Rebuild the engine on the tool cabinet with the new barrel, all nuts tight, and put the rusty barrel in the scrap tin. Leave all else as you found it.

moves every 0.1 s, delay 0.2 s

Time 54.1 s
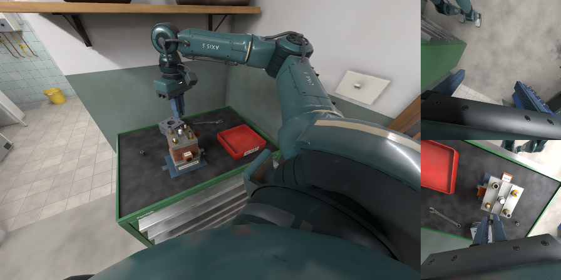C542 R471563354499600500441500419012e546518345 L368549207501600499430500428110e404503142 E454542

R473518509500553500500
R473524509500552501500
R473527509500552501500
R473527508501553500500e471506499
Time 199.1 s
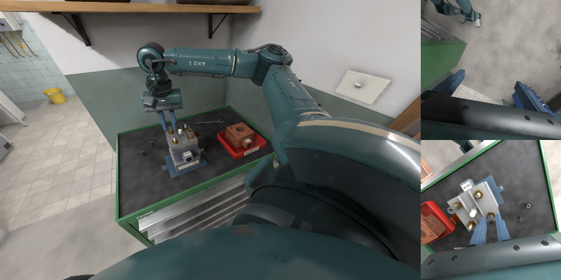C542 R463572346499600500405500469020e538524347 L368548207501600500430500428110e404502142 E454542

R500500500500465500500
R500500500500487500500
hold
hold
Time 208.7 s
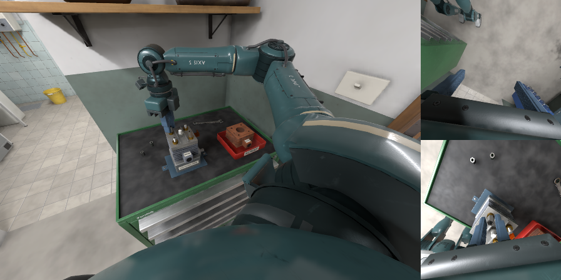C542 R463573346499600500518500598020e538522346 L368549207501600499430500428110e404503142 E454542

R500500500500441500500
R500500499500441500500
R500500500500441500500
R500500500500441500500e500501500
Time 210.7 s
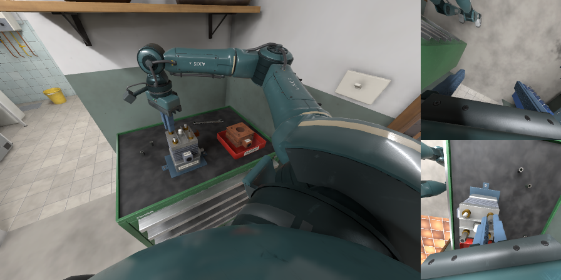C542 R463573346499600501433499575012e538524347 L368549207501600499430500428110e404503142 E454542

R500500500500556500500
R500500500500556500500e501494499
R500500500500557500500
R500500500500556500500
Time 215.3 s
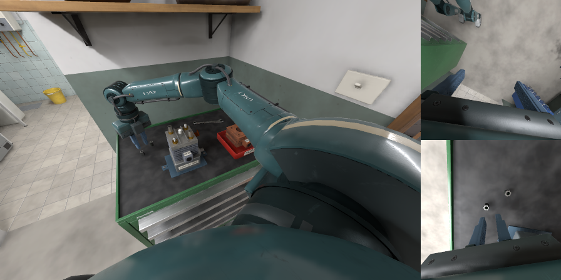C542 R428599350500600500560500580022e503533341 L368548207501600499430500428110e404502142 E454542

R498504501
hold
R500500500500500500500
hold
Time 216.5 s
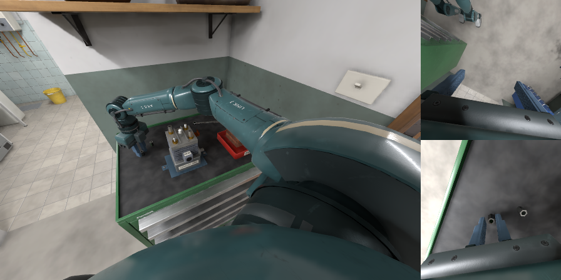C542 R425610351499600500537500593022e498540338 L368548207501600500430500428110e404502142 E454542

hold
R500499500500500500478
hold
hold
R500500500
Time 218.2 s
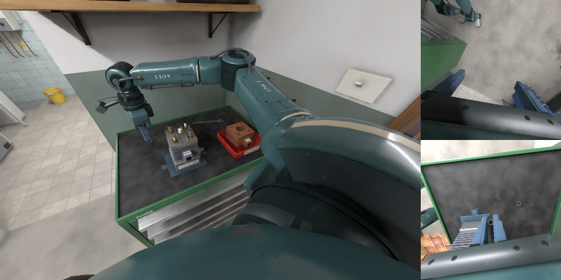C542 R442581344499600501437499577012e516525345 L368548207501600500430500428110e404502142 E454542

R529465489500446499500e525487501
R528470489499448499500
R528482488499449499500
R528494489500450499500
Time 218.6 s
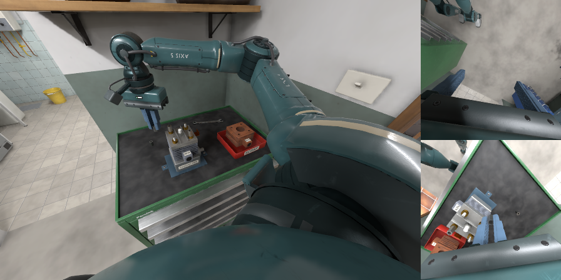C542 R455565339499600501400499508012e528521346 L368548207501600499430500428110e404503142 E454542

R526502490500454499500
R522507492499461500500
R514512495499474500500
R506515498500488500500e507504500
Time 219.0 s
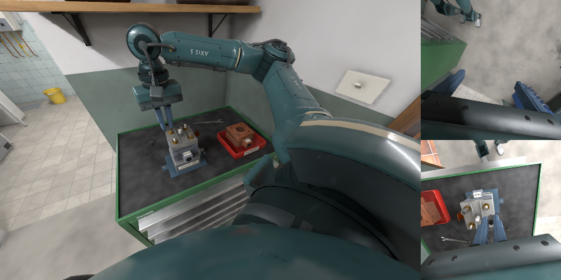C542 R466563334499600501419500441012e538522346 L368548207501600500430500428110e404503142 E454542

R501510499500496499500
R500503500
R500500500500500500500
hold
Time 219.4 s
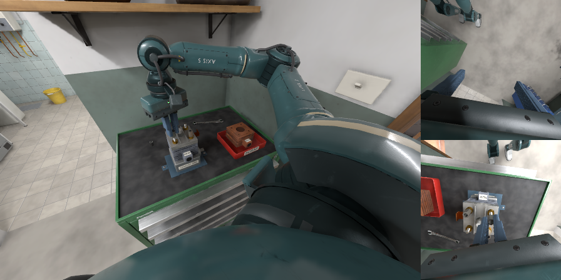C542 R469568333500600500431500428012e542524346 L368548207501600500430500428110e404502142 E454542

hold
hold
R500504500
R500508500
R500510500
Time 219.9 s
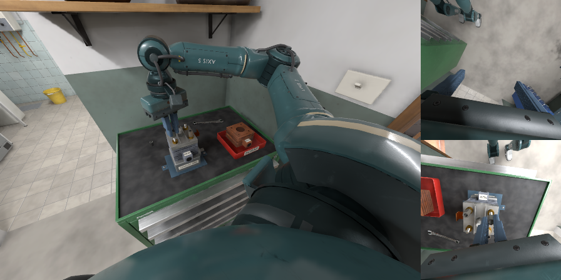C542 R469568334499600500431500428012e542524346 L368548207501600500430500428110e404502142 E454542

R500510500
hold
R500502500
hold
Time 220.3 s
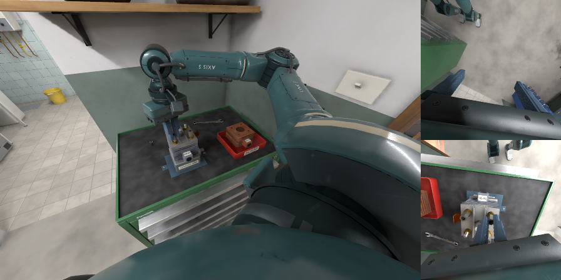C542 R469572334500600500431500428012e542526347 L368548207501600500430500428110e404502142 E454542

hold
R500500500
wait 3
R500501500500523500504
R500502500500547500500
R500502500500556501500
R500502500500557501500e501496499
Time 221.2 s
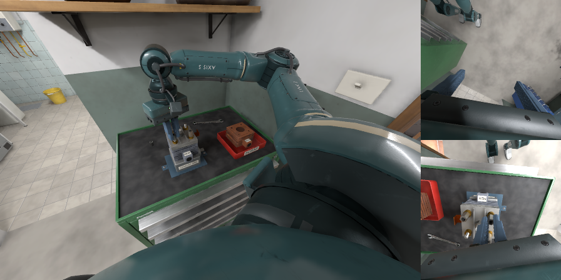C542 R469572334500600500416500446012e542526347 L368548207501600500430500428110e404502142 E454542

R500502500500557500500
R500502500500557500500
R500502500500557500500
R500502500500557500500e501495499
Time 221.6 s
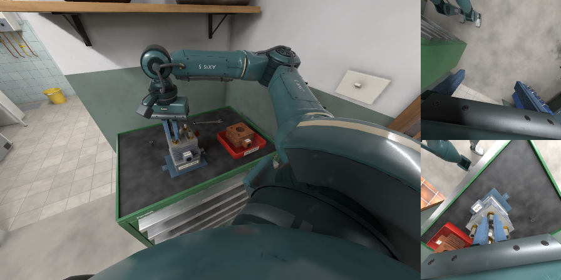C542 R469572334499600500401499516012e543525347 L368548207501600500430500428110e404503142 E454542

R500502500500557500500
R499502500501557500500
R499502500500557500500
R499502500500557500500e500496499
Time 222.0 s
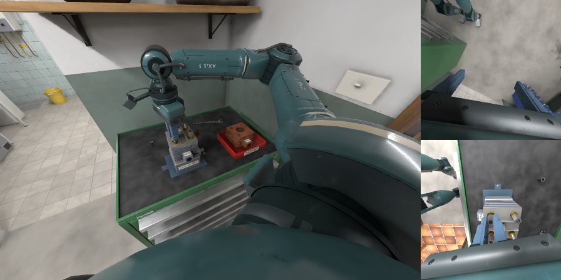C542 R469572334499600500446500584012e543524346 L368549207501600500430500428110e404503142 E454542

R500502500501557500500
R500502500501558500500
R500502500500557500500e500496499
R499502500500557500500
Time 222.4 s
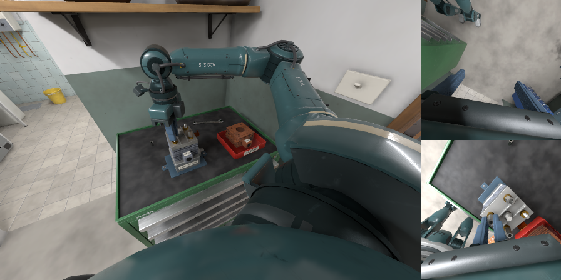C542 R469572334499600500527500596012e543522346 L368548207501600500430500428110e404503142 E454542

R499502500500557500500
R500502500500557500500e501496499
R500502500500557500500
R500502501500557500500
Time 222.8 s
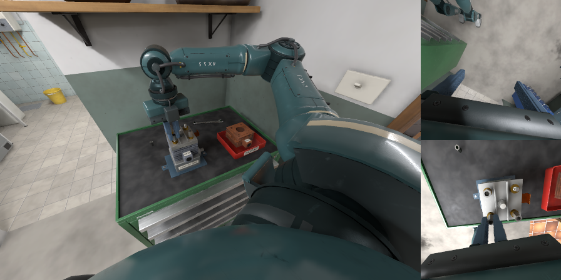C542 R469572334499600500590501544012e543521346 L368548207501600500430500428110e404503142 E454542

R500502501500557500500e499493498
R500502501500557500500
R500502501500557500500
R500502500500549500510
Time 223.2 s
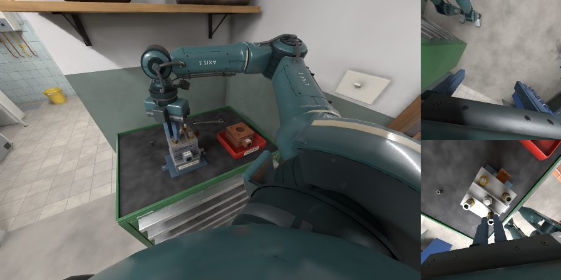C542 R469572334499600500593501463012e543518345 L368548207501600500430500428110e404503142 E454542

R500502500500509499508
R500502501500465499500
R500500501500444500500e500503501
R500499500500440501500
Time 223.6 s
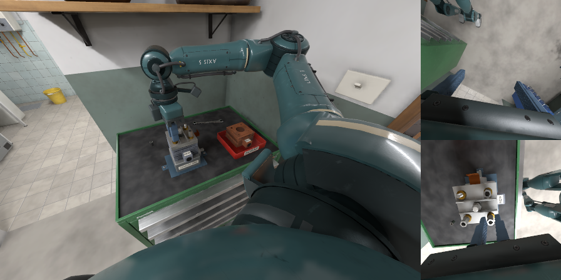C542 R469572333499600500560500420020e543517345 L368548207501600500430500428110e404502142 E454542

R500500500500440500500
R500501500500440500500
R500500500500439500500e500502500
R500500500500439500500
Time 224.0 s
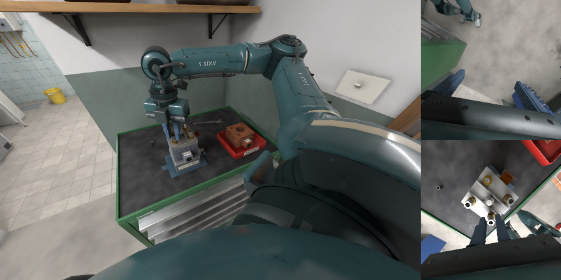C542 R469573334499600500600501492020e543520345 L368548207501600500430500428110e404503142 E454542

R500499499500440500500
R500500500500440500500
R500500500500439500500e500503501
R500500500500440500500
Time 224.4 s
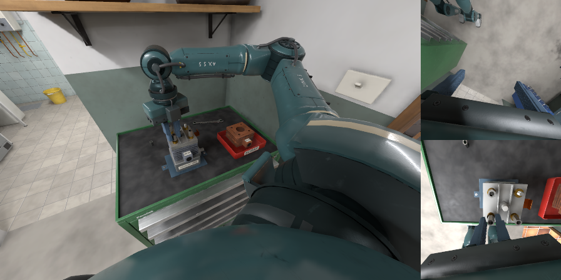C542 R469572334499600500568500573020e543521346 L368548207501600500430500428110e404502142 E454542

R500500500500440500500
R500500500500439500500
R500500500500440499500e499500500
R500500500500440499500
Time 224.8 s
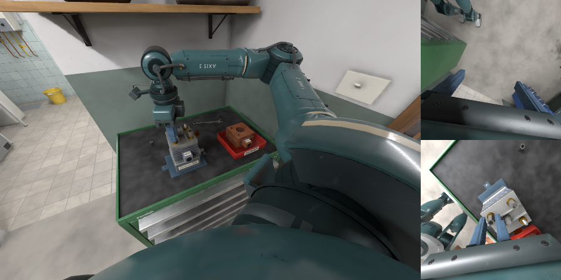C542 R469573334499600501474499597020e543524346 L368549207501600499430500428110e404503142 E454542

R499500500500440500500
R500500500499440500500
R500500500499440500500
R500500500500440500500e500501500
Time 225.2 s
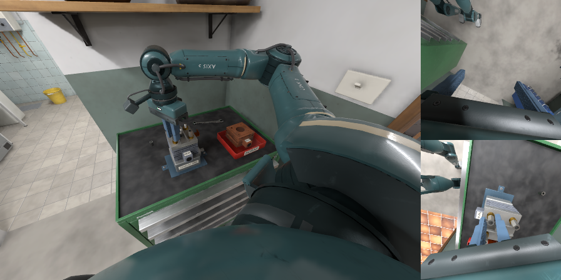C542 R469572334499600501414499550020e543524346 L368548207501600500430500428110e404502142 E454542

R500500500500440500500
R500500500500439500500
R500500500500439500500
R500500500500443500500e499500500
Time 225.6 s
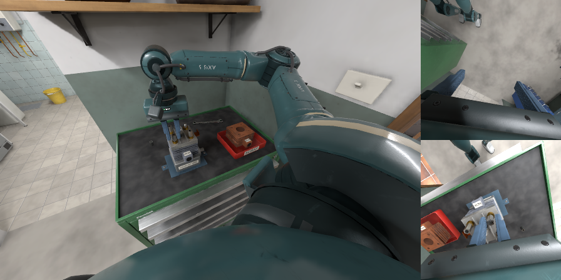C542 R469572334499600500411499454020e542526347 L368548207501600500430500428110e404502142 E454542

R500500500500465500500
R500500500500487500500
R500500500
hold
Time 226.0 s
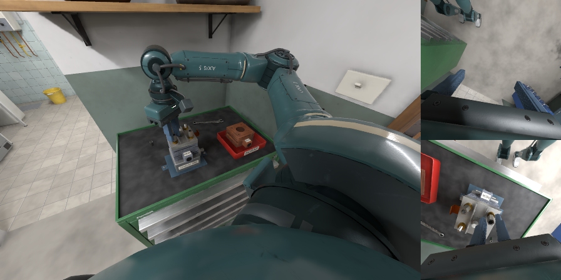C542 R469572334499600500456500410020e542527347 L368548207501600499430500428110e404502142 E454542

R500500500500505500489
R500500500500525500500
R500500500500547500500
R500500500500558500500
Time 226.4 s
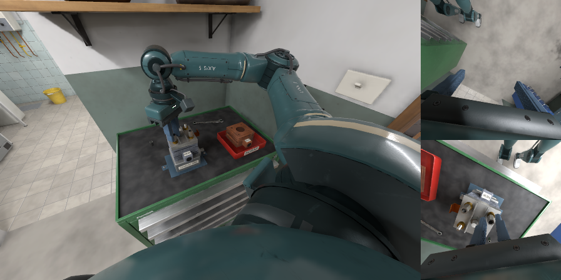C542 R469572334499600500456500410019e542527347 L368548207501600499430500428110e404502142 E454542

R500500500500560500500e500495499
R500500500500561500496
R500500500500560500500
R500500500500560500500
